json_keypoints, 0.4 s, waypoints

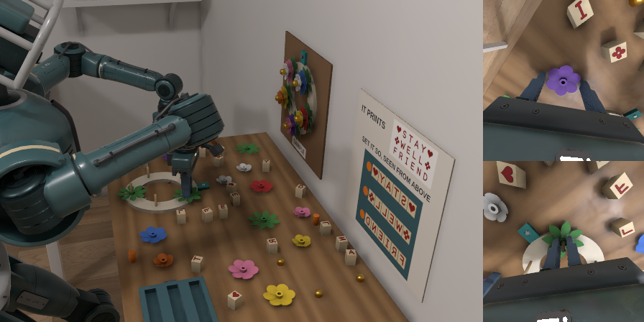R 420 57 24, 0 0 -100, -54 -84 0, 13. L 459 286 13, -1 0 -100, 36 -93 0, 67. Base. Camera 28 -1060 753, 39 79 -48, 90 -43 1
{"right": {"points": [419.9, 57.8, 144.2, 428.8, 71.5, 24.1, 410.8, 43.3, 24.3]}, "left": {"points": [459.4, 285.8, 133.3, 474.5, 245.3, 13.2, 442.9, 326.3, 13.4]}, "base": [0.0, 0.0, 0.000]}

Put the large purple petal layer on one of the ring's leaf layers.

{"right": {"points": [420.1, 57.9, 143.2, 432.8, 77.9, 23.1, 406.8, 37.0, 23.3]}, "left": {"points": [459.5, 286.1, 132.7, 472.5, 251.1, 12.7, 445.2, 320.8, 12.7]}, "base": [-0.1, 0.1, 0.000]}
